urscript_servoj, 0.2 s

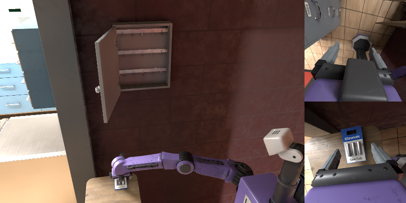R joints 108 14 -1 29 -5 -87 -71, 670 -491 813, 0 -45 -89, -100 1 0, 94. L joints 151 0 0 33 107 163 106, 519 246 1195, 0 0 -100, 0 -100 0, 94. Torso joints 567. Camera 670 552 1890, -15 -86 -48, -98 18 0
servoj([1.8805, 0.2511, -0.0167, 0.5083, -0.0935, -1.5254, -1.2317]) # right
rq_move(0) # right
servoj([2.6347, -0.0003, -0.0027, 0.5759, 1.8589, 2.8494, 1.8555]) # left
rq_move(0) # left
set_torso([0.567])

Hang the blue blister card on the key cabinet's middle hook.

servoj([1.8696, 0.2474, -0.0202, 0.5030, -0.0977, -1.5205, -1.2282]) # right
servoj([2.6342, -0.0005, -0.0030, 0.5751, 1.8581, 2.8505, 1.8545]) # left
